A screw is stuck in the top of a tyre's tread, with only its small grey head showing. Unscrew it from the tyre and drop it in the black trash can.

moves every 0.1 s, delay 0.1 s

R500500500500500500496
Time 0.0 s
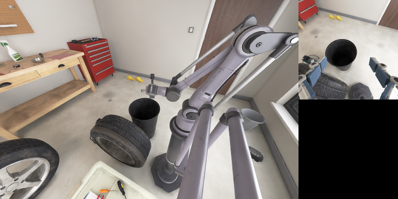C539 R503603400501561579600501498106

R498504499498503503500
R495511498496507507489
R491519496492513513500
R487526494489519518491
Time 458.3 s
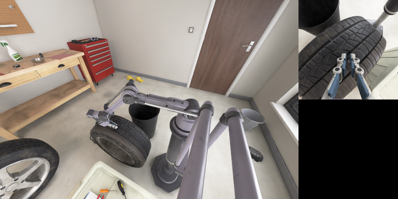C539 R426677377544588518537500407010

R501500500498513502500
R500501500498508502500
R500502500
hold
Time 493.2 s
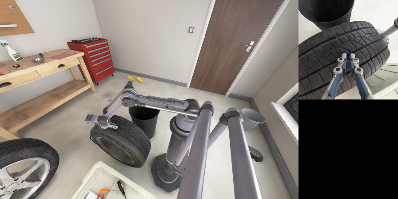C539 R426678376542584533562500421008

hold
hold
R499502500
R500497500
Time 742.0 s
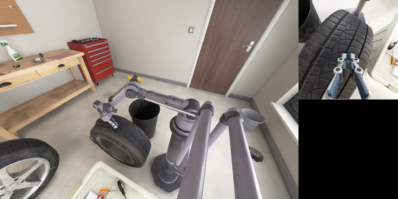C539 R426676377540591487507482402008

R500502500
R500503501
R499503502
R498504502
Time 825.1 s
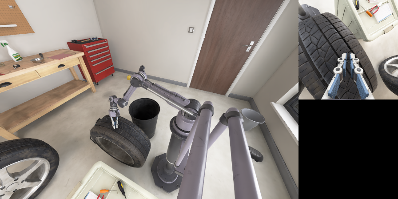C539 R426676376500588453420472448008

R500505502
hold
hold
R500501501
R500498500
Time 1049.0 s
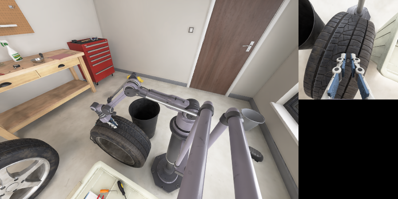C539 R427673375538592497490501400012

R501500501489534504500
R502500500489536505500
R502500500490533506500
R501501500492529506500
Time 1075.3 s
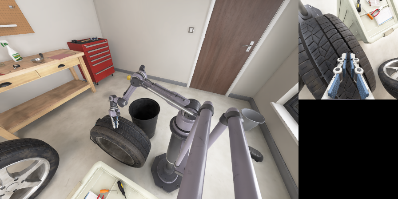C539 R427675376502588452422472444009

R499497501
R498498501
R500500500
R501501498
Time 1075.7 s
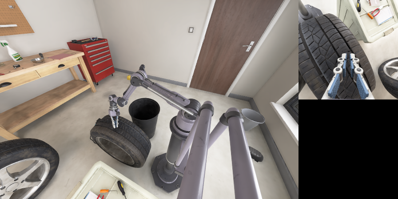C539 R427674376502588453421472445008

hold
hold
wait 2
R500501500
hold
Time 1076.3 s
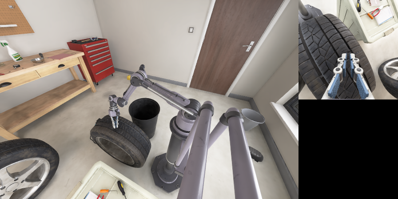C539 R427674375502588453421473445008

R500502500
R500503501
R500503502
R500504502
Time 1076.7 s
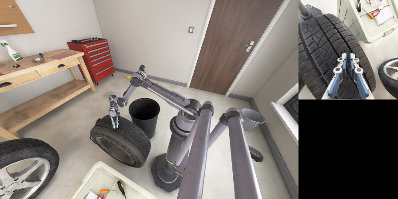C539 R427675376502588453422472444008

R500505502
hold
hold
R500505502
R500506502501501500491
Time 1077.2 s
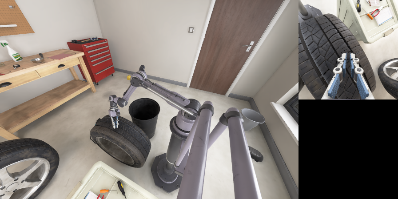C539 R427675376502588452422472444009

R500508502
R499510502
R500510502502500499500
hold
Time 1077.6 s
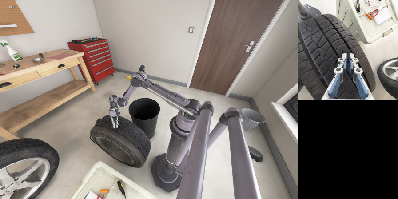C539 R427675375502587451422471445006

hold
R500510502503493499500
R501510502504485498500
R501510502504482498500
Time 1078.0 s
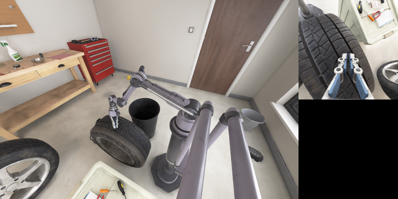C539 R427675376506588452426472439006

R500510502504481498500
R500510503504481498500
R500510503504483499500
R500510502503490500500
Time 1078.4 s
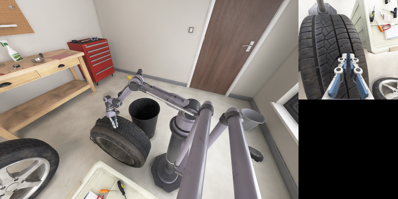C539 R427675376519589458443475422006

R500510502503496500500
hold
hold
R500511502503492500500
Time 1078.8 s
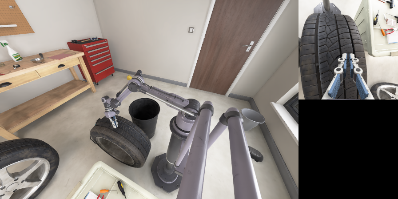C539 R427675376523589461451476416005

R500511503503485499500
R500511503504482499500
R500511503504481500500
R500511503504481500500
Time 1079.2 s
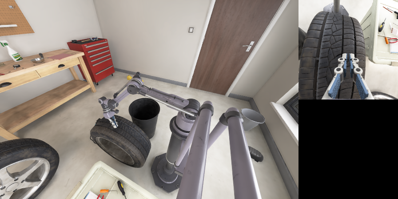C539 R427675376530589467466477409006

R500511503504483500500
R500511503503489500500
hold
hold
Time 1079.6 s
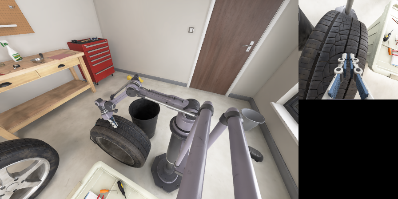C539 R426675377537590476488479403005

R500511502503492501500
R500511503504484501500
R499511503504481500500
R499511503504481500500
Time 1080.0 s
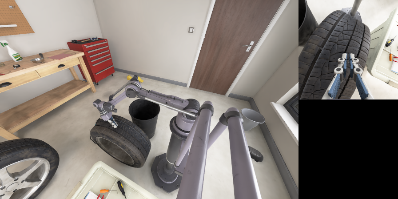C539 R426675377541590484504481402005

R499511503504481501500
R499511503503483501500
R499511503503489501500
hold
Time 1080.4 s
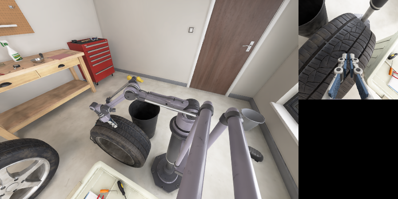C539 R426675377544590497528483405005

hold
R500511502502492501500
R499511502503484501500
R499511502503481501500
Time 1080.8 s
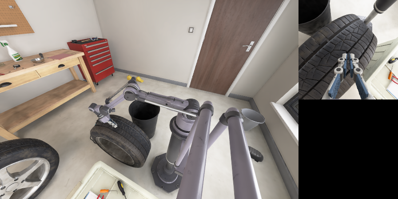C539 R426675377545589502537484408006

R499511502503481501500
R499510502503481501500
R499510502502482501500
R499510502501488501500
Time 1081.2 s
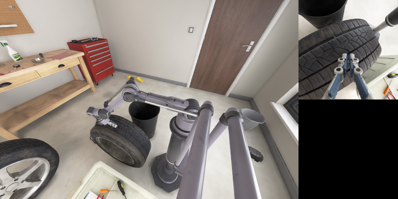C539 R425675377543589517560486421006

hold
hold
R500511502502492501500
R499511501502484501500
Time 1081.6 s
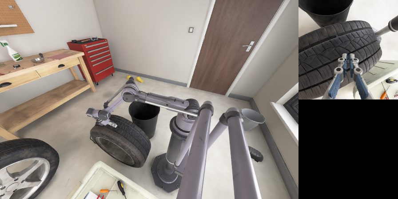C539 R425675377542589521566486426006

R499511501502481501500
R499511502502480501500
R499511502501480501500
R499511502501482501500
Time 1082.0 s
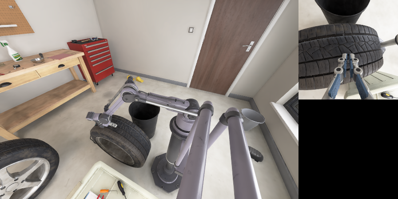C539 R425675377535587534584487447006

R499511502501489501500
hold
R500511502
hold
R500511502500498502500
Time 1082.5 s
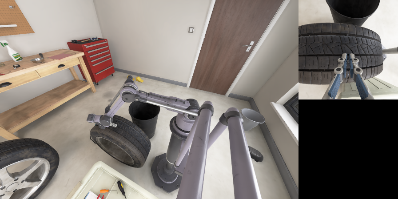C539 R424675377531587539590487458006

R499511501500491501500
R499511500501484501500
R499511500501481501500
R499511500501481500500
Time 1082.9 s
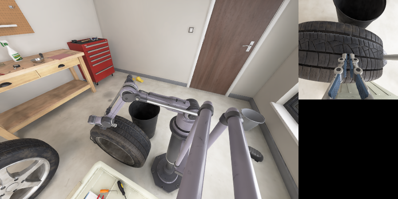C539 R424675377526586543594488469006

R499511500501481500500
R499510500500482500500
R499510500499488501500
R499510501499495501500
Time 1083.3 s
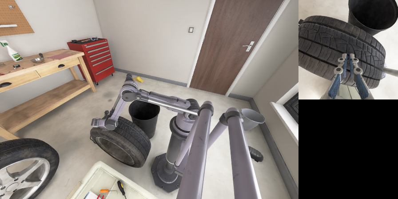C539 R424675376514585551599487495006

hold
hold
R499511500500492501500
R499511500500484501500
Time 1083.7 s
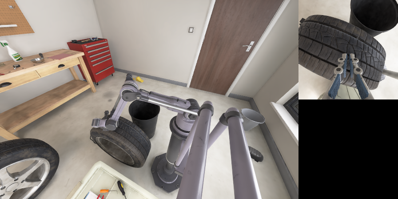C539 R424675376512584552599486500006

R499511500500481500500
R499511500500481500500
R499511500500481500500
R499510500500482499500
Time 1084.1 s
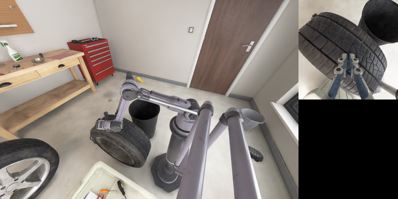C539 R424675376499583556596486523006

R499510500499488499500
hold
hold
R500506500498500501510
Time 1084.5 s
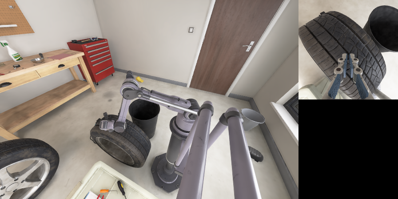C539 R424675376491582556591484538006

R500502500498500501507
R500499500
R502498501
R501495501499505500500
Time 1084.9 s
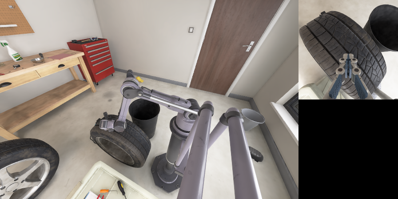C539 R424674376490583555591485539007

R500494501499513501500
R501497501498521501500
R501499501497528501500
R501500502497532501500
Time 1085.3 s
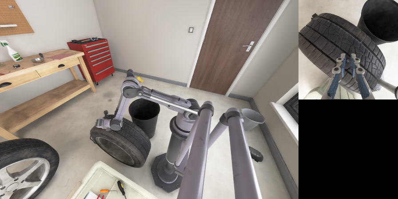C539 R424672376503584553598487516013

R501501502497534501500
R501501502497535501500
R501500501497535502500
R502500501497535502500
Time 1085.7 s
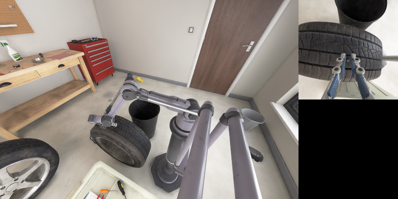C539 R425672376524587544595488471013

R502501501496535502500
R502501501496535502500
R501500500497535501500
R501500500497535501500
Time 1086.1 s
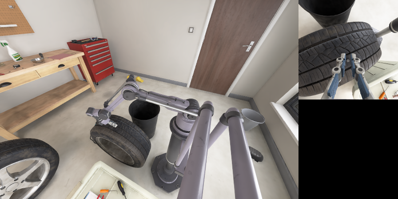C539 R425672377541589518562487423013

R502501501496536502500
R502501500496536502500
R502500500497535502500
R502500499497535502500
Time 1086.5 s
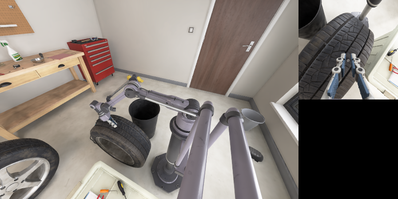C539 R426672377542590490514483402013

R502501499496535502500
R501500499496535501500
R501500499496535501500
R502500499497535502500
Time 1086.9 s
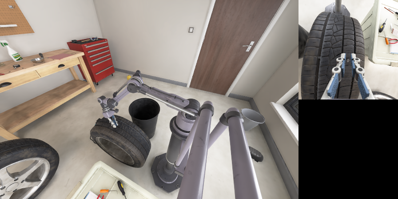C539 R427672376528590466462478410013

R502500499497536502500
R501500499496536502500
R501500499496534501500
R500500499497531501500
